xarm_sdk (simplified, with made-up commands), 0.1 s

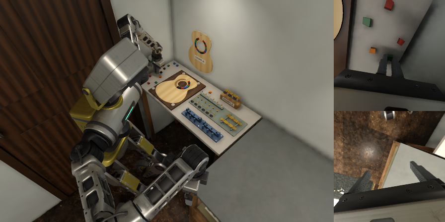R 428 -183 221, 0 0 -100, 0 100 0, 110. L -34 627 18, -15 6 -99, -91 39 16, 13. Base. Camera 476 -446 950, -26 60 -76, 95 31 -8
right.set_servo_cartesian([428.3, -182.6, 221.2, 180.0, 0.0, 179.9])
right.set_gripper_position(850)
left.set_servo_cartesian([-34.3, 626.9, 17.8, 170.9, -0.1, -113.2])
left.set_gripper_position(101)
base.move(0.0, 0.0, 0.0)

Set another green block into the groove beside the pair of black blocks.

right.set_servo_cartesian([428.3, -182.7, 221.1, 180.0, 0.0, 179.9])
left.set_servo_cartesian([-22.2, 619.7, 28.8, 171.3, 0.2, -108.2])
left.set_gripper_position(0)
base.move(-0.1, -0.1, 0.0)
